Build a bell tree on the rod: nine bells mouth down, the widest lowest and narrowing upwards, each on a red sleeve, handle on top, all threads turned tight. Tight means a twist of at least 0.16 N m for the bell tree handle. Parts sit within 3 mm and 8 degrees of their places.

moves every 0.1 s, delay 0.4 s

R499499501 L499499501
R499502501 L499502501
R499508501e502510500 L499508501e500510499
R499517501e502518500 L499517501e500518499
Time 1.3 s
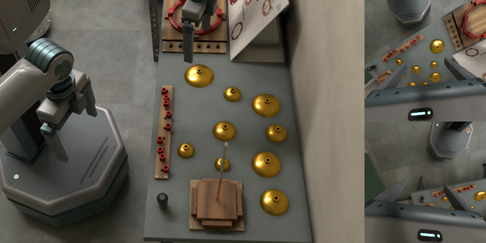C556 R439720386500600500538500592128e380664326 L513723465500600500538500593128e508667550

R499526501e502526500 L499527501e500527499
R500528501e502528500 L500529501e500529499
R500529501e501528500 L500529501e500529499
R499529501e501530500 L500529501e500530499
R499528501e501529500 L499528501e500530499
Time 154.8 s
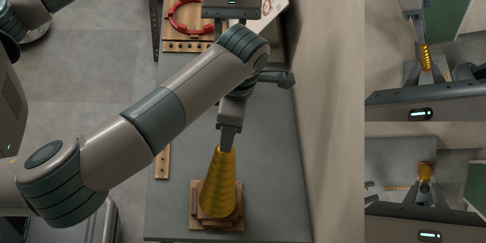C556 R526694368500600500500500400042e461634313 L527686404497571429400500504033e474670508

R499499500500422500500
R499499500500422500500
R499499499500422500500e510517498
R499499499500422500500
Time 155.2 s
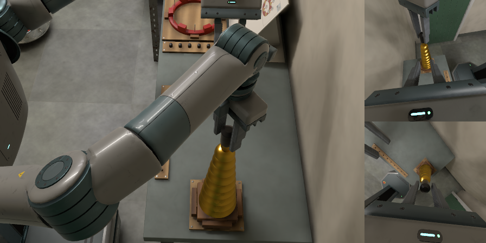C556 R526694367500600500574500432042e463640310 L527686404497571429400500504033e474670508

R499499499500422500500
R498499500500422501500
R498500500500422500500e509514502
R498500500500422500500
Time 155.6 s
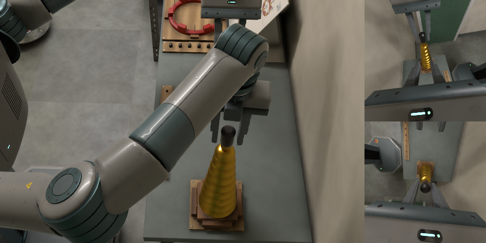C556 R526694367500600500600500509042e466644309 L527686404497571429400500504033e474670508

R498499500500422500500
R499499500500425500500
R499499500500443500500
R499499500500466500500
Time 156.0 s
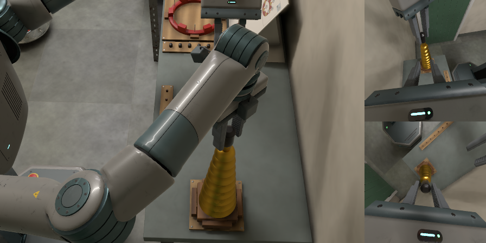C556 R526694368500600500560500580042e468649308 L528686404497571429400500504033e474670508

hold
R498499499500495500474
hold
hold
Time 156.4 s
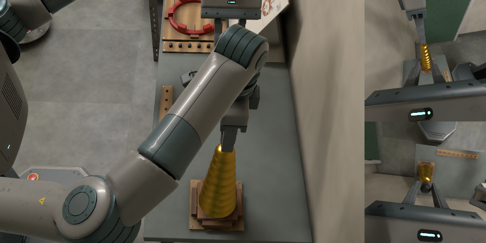C556 R526694368500600500498500600042e470652308 L527686404497571429400500504033e474670508

hold
R499499499500503500500e500497503
R499500499500521500500e495486504
R499500499500543500500
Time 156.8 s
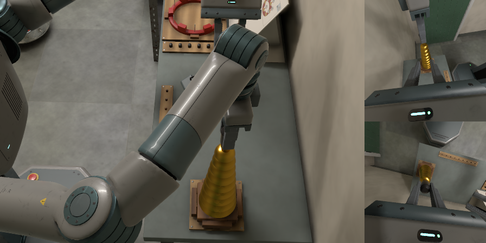C556 R526694368500600500493500600030e470653308 L527686404497571429400500504033e474670508

R499500499500563500500
R499500499500573500500e493485505
R499500498500577500500
R499500498500578500500
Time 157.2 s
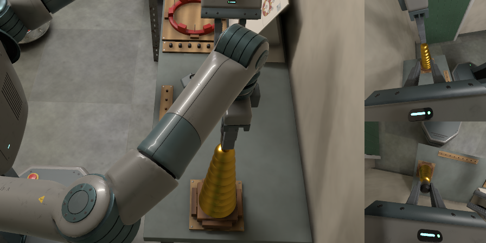C556 R526694368500600500509500600030e468649308 L527686404497571429400500504033e474670508

R499500498500579500500
R498500498500579500500e494485507
R498500498500579500500
R498500498500579500500
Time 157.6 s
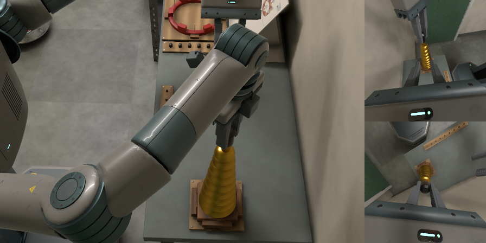C556 R526694368500600500577500564030e466645309 L527686404497571429400500504033e474670508

R498500498500579500500
R498500498500578500500
R498500498500576500500
R498500499500574500500
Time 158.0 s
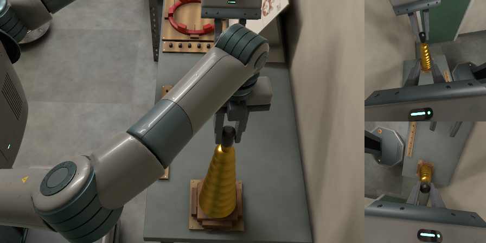C556 R526694368500600500599500486030e463640310 L527686404497571429400500504033e474670508

R498500499500574500500
R498500499500576500500
R498500499500577501500e493485514
R498500498500578500500
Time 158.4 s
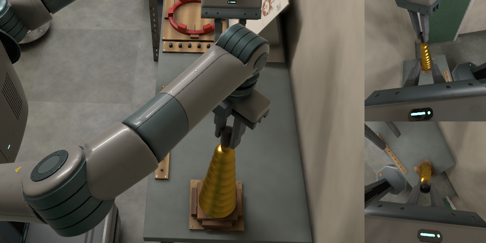C556 R526694368500600500558500418030e461635312 L527686404497571429400500504033e474670508

R498500499500579500500
R498500499500579500500
R498500499500579500500e491484520
R498500499500578500500
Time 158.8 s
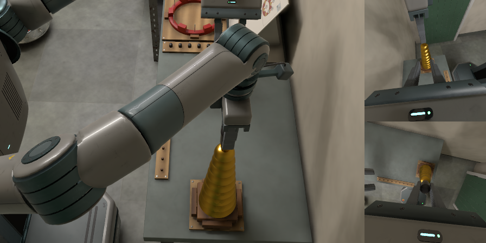C556 R526694368500600500481500402030e458630315 L527686404497571429400500504033e474670508

R498500499500578500500
R498500499499579500500
R498500499499579500500
R498500499500579500500e491485528
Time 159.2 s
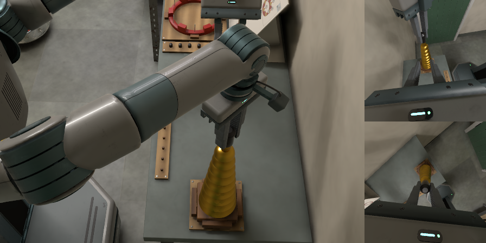C556 R526695368500600501414500448030e454625320 L527686404497571429400500504033e474670508

R499500499500564500500
R498499499500541500500
hold
R499499499
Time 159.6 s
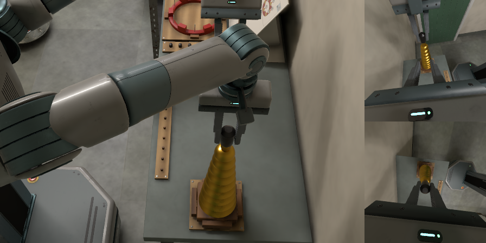C556 R526695368500600500404500527031e451620326 L527686404497571429400500504033e474670508

hold
hold
hold
hold
